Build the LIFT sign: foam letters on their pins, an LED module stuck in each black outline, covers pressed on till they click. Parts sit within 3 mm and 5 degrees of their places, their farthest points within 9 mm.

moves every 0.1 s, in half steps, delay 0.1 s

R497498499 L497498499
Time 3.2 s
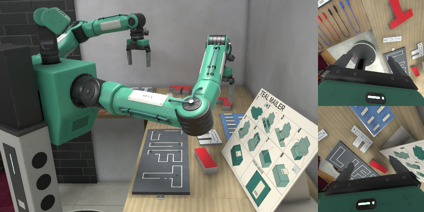C521 R554604539500600500580500440110e523588461 L472584628500600500580500440110e390544669

B500500498
B501501492
B502502484
B503503476
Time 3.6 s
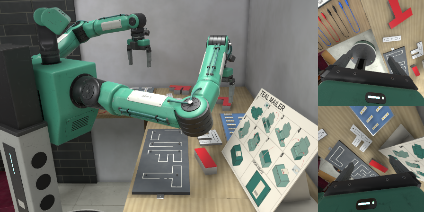C521 R554604536500600500579500439110e522588459 L473584627500600499579500439110e391544669

B503504468
B504505460
L496498499 B505506453
B506507447
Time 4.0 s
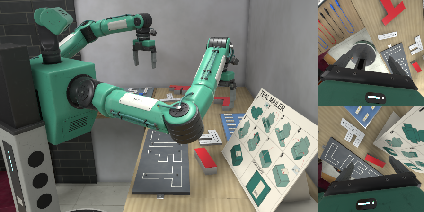C521 R552604521500600500572500431110e514588449 L481584619500600499573500431110e402544670

B506508441
B507508435
B507509429
B508509425
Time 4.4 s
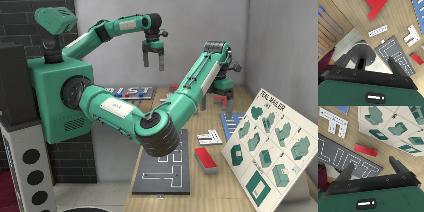C521 R544604494500600500559500419110e495588431 L493584604500600499559500419110e423544668

B508510422
B509510419
B509510417
B510510416
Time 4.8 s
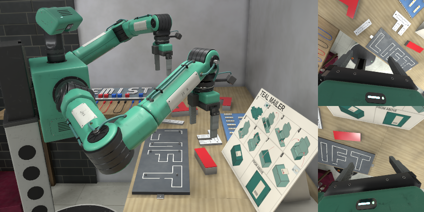C521 R528604463500600500538501407110e466588414 L503584582500600500538500408110e450544661

B509511415
B509511416
B509510417
R497496503 B509510419
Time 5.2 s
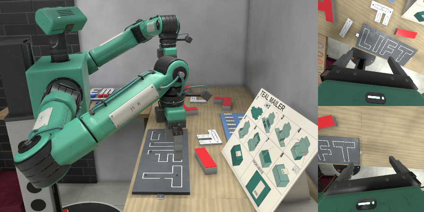C521 R503604434500600501514501401110e430588402 L508584556500600500514500401110e477544645

B509509422
B508509425
B507509430
B507509434
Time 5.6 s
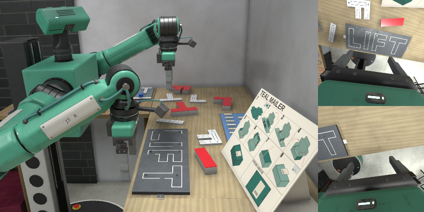C521 R474604415500600501490501400110e395588400 L508585531499600500491500400110e498544625

B507508440
B506507446
B505505453
B504505460
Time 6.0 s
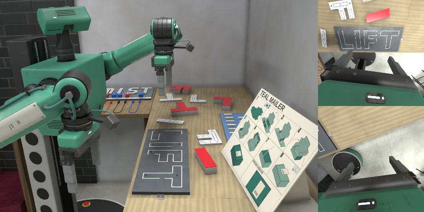C521 R450604405500600500474501404110e369588404 L503584514499600500474500403110e510544607

B503504467
B502503475
B502502483
B501501492
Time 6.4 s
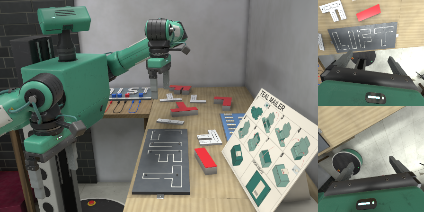C521 R437604401500600500465501406110e354588408 L499584505500600500465500406110e515544596

hold
hold
hold
L509498514500506500500
L523500528500514500500
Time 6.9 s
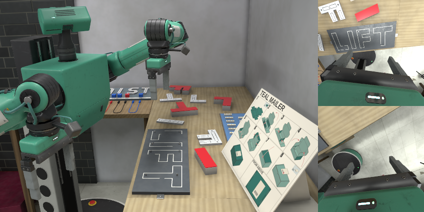C521 R436604401500600500464500407110e352588409 L499584504500600500465500406110e516544594

L541520549500524500500
L555540565500534500500
L562556571500540500500
L561562569500540500500e527548569
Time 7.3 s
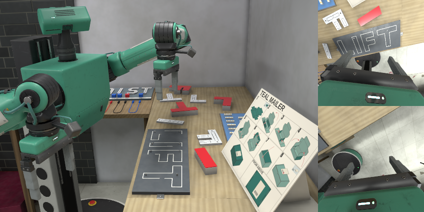C521 R436604401500600500464501407110e352588409 L507589513500600500449500414110e521549604

L560566566500540500500
L557566565500538500500
L558568566500538500500
L558568566499540498500
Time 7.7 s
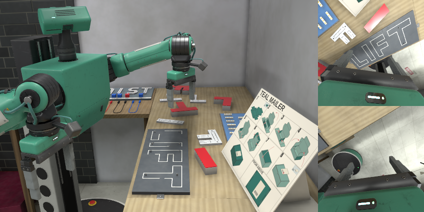C521 R436604401500600501464501407110e352588409 L520603527499600500426499432110e526560619

L558568566499540498500e505546562
L558568566502540499500e502544559
L557568565502540499500e499544558
L556570563500540500500e496540554
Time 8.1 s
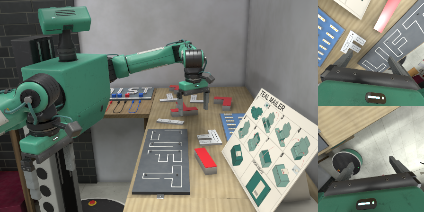C521 R436604401500600500464500407110e352588409 L533618541500600500410500457110e527571633

L556572561500538500500
L551572558500536500500
L540564547499532498500
L530556536499524498500
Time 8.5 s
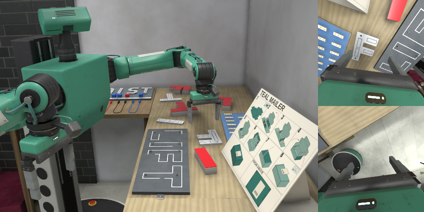C521 R436604401500600500464500407110e352588409 L545634553499600500401499484110e526580644

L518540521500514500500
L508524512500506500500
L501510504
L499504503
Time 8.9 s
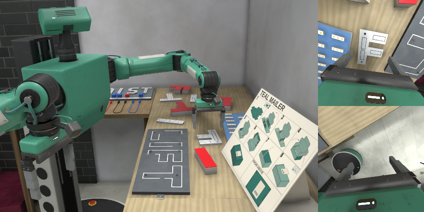C521 R436604401500600500464500407110e352589409 L550643558500600500400500496110e526585648

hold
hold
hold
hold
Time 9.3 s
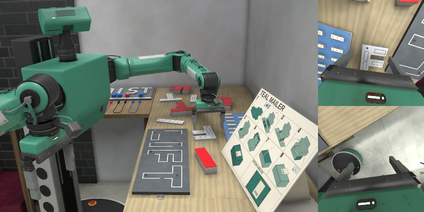C521 R436604401500600500464500407110e352588409 L550644558500600500400500496110e526585648

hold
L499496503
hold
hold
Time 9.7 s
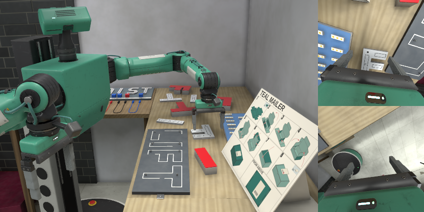C521 R436604401500600500464500407110e352588409 L550644558500600500400500496110e526585648

hold
L498498518500500500460
L499500534500500500460
L502500552500500500460e486498543
L503502563500498500473e481496554
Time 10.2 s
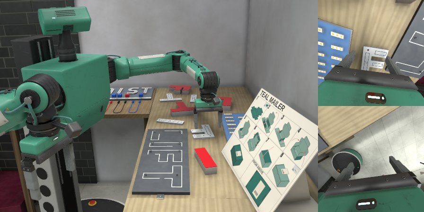C521 R436604401500600500464500407110e352588409 L550644561500600500400500496082e525585651

L503502567
L503504569
L503504567
L504508564
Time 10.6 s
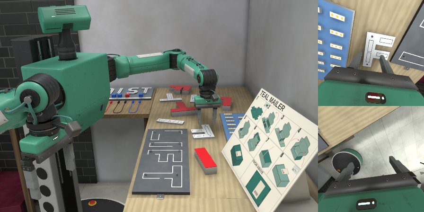C521 R436604401500600500464500407110e352588409 L551644575500600500400500496055e520585663

L502520548
L501534527
L500540511
L499536504
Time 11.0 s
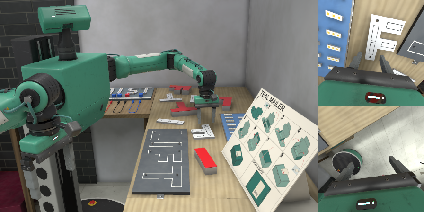C521 R436604401500600500464500407110e352588409 L551649585500600500400500496055e516587670

L499526503
L498516501
hold
hold
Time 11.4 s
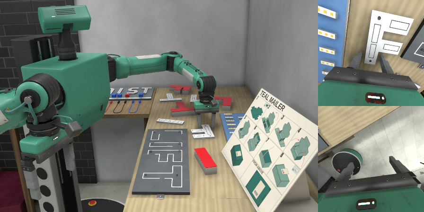C521 R436604401500600500464500407110e352588409 L551655585500600500400500496055e516590670

L499498503500500500475
hold
hold
hold
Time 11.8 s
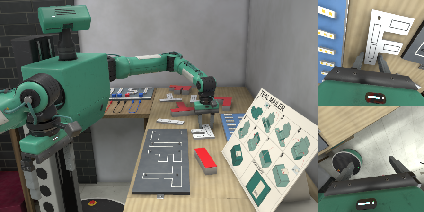C521 R436604401500600500464500407110e352588409 L551655585500600500400500496035e516590670

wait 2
L501482502499500498490
L498462501499498498500
L495442498498496501500
L488434491498490501500
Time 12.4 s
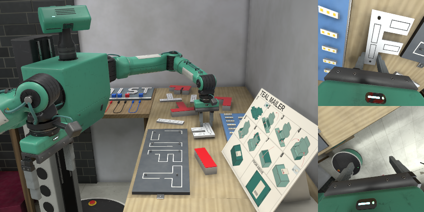C521 R436604401500600500464500407110e352588409 L551652585501600500400501495035e516589671

L468442469500474500500
L443460446500460500500e519480464
L429474432500452500500
L423484428500448500500
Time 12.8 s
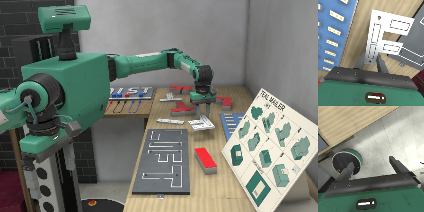C521 R436604401500600500464500407110e352588409 L545641579501600500403501477035e518584668

L420492425499448503500
L422498424498448501500
L422500424498448501500e527498427
L421500426498446501500e524496419
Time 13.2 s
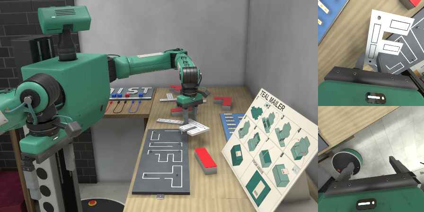C521 R436604401500600500464500407110e352588409 L528639562500600500418501443035e523584655

L421498426498446501500e522496418
L421498426498448501500e518496408
L422498424498448501500
L422502424498448501500
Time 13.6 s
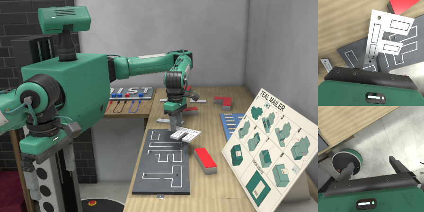C521 R436604401500600500464500407110e352588409 L512639546500600500446500416035e528582637

L426510429498450501500
L432514435498452501500
L444518450498462501500
L457522464500474500500
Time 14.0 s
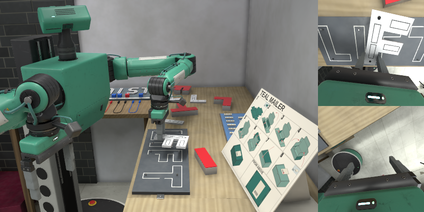C521 R436604401500600500464500407110e352588409 L496641530500600500480500402035e529583616

L476522481500486500500
L491518493
L498510501
L499504503
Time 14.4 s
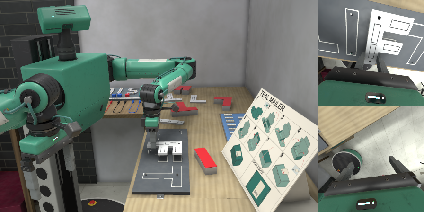C521 R436604401500600500464500407110e352588409 L490645524500600501493501400035e529586608

hold
hold
hold
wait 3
L499504504
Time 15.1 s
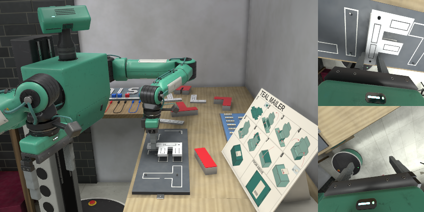C521 R436604401500600500464500407110e352588409 L490646524500600500493500400035e529587608

L500510506
L500516506e501502502
L499516504
L499516503
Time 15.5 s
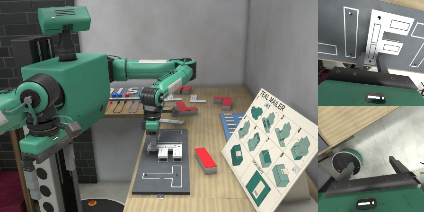C521 R436604401500600500464500407110e352588409 L490649525500600500493500400035e529587609

L498516501
L499514503
L501512502
hold
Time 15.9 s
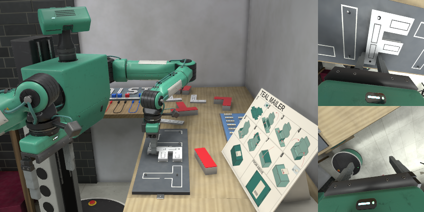C521 R435604401500600500464500407110e352588409 L490652525500600500492500400035e529589609

L501508502
hold
hold
L499502503499500498512
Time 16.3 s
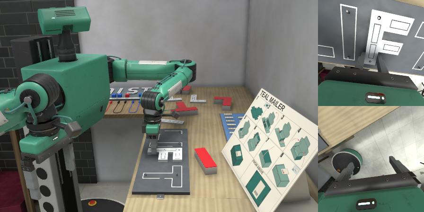C521 R436604401500600500464500407110e352588409 L490652525499600500492500400035e529589609

L499500503
hold
hold
hold
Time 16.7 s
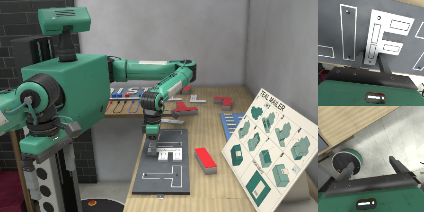C521 R436604401500600500464500407110e352588409 L490653525500600500492500400047e529590609

hold
L501482502
L501462504
L507448519500502500500
L517448541500504500509
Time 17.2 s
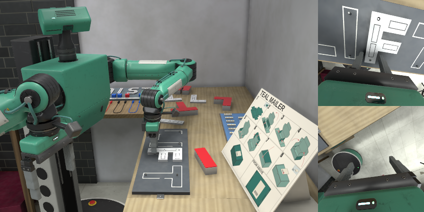C521 R436604401500600500464500407110e352588409 L490649525500600500492500400047e529588609

L530458572500508500500
L538472595500510500500
L540486607500510500500e493492622
L537494610500510500500e484492627
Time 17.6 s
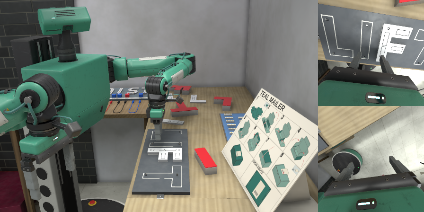C521 R436604401500600501464501407110e352588409 L496640539500600500487500401056e529583625

L533496611500510500500
L530498613500510500500
L526500614502512499500
L523500613502512499500
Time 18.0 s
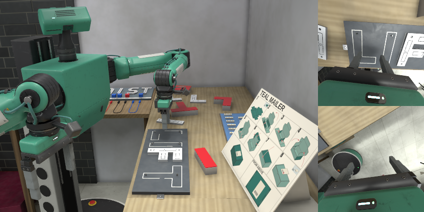C521 R436604401500600501464501407110e352588409 L504639562500600499480499402056e524583653

L520500614502510499500
L515502614500510500500
L510506611500510500500
L506512606502510499500e417504595
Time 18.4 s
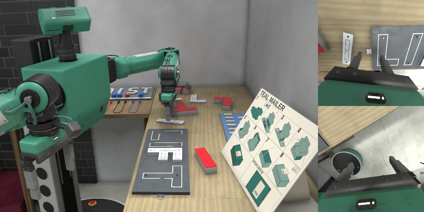C521 R436604401500600501464501407110e352588409 L508640586500600499472499404056e510585679

L504518588502508499500e427502575
L502520565
L500520542501502502500
L499516522
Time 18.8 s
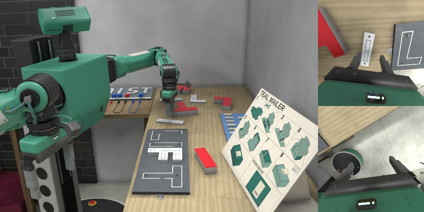C521 R435604401500600500464500407110e352588409 L509643605501600499466500406056e494586697

L498510507
L499504503
hold
hold
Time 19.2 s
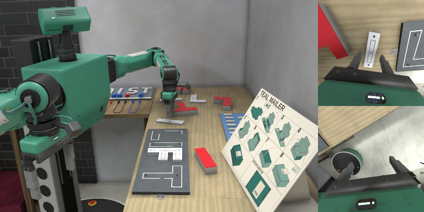C521 R436604401500600500464500407110e352588409 L510646608500600500466500406056e492587699

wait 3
L496514501
L494530502
L494538502
L496536501
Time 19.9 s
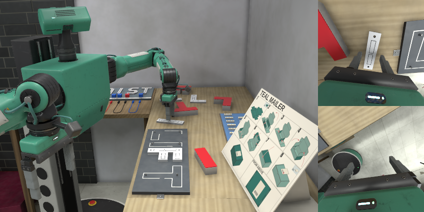C521 R436604401500600500464500407110e352588409 L509650608500600500466500406056e492588699

L498528501
L500518500
L500508500
L499502503
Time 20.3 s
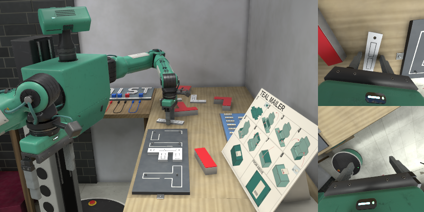C521 R436604401500600500464500407110e352588409 L509656607500600500466500406056e492590698

hold
L499498503500502500470
hold
hold
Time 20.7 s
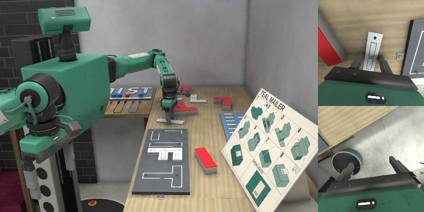C521 R436604401500600500464500407110e352588409 L509656608500600500465500406039e492590698

L498498501
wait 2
L499482503
L498462501
L498442494499498498500
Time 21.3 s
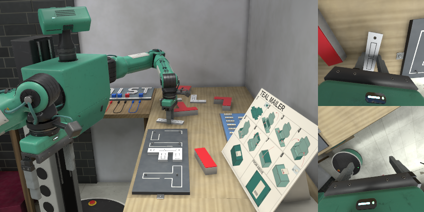C521 R436604401500600500464500407110e352588409 L509654608500600500465500406035e492590698

L500434483500496500500
Re502498499 L501442449500492500500e551478454
L499462415500490500500
L499478396500488500500
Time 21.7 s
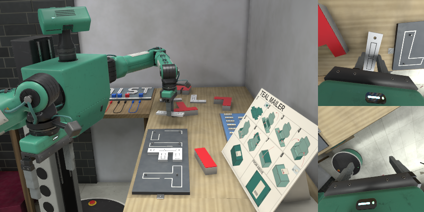C521 R435604401500600500464500407110e352588409 L509642602500600499468499405035e497586694

L496488389500486500500
L492492388500486500500e581488382
L487496388497486499500
L486498388497486499500
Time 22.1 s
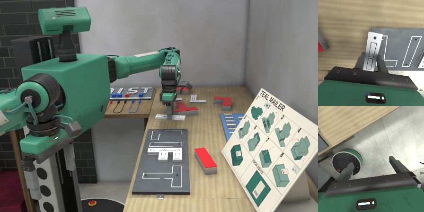C521 R436604401500600500464500407110e352588409 L508639579500600501477501403035e516583671

L484502389498488501500
L481508394498488501500
L480512403497488499500
L481518422497490499500e518506413
